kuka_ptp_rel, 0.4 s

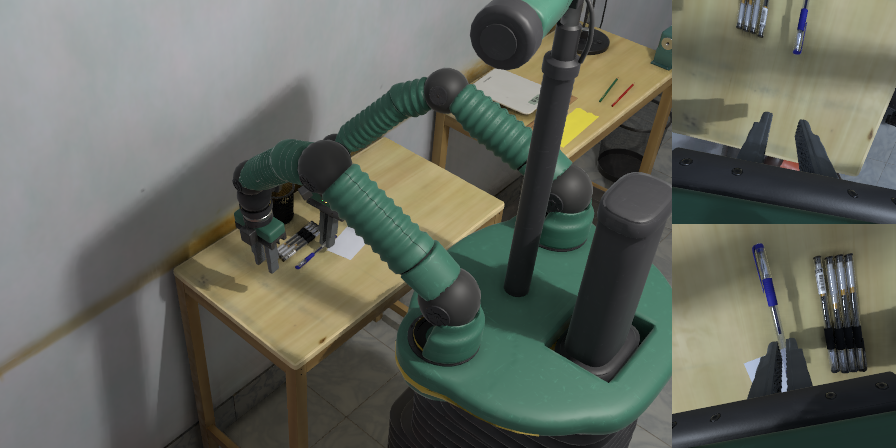R joints -3 60 17 79 -14 41 -70, 566 -47 40, 0 11 -99, 100 3 0, 8. L joints 13 48 20 87 -11 47 -82, 561 162 119, 0 -11 -99, -100 0 0, 30. Torso joints 628. Camera -468 1110 1460, 49 -57 -66, -75 -66 1

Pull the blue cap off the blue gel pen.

R: PTP_REL {A1 -6.31, A2 -1.44, A3 0.04, A4 -3.11, A5 0.96, A6 3.56, A7 6.51}
R: GRIP(0.0)
L: PTP_REL {A1 -2.66, A2 2.42, A3 -0.62, A4 -0.43, A5 -0.62, A6 -2.22, A7 2.35}
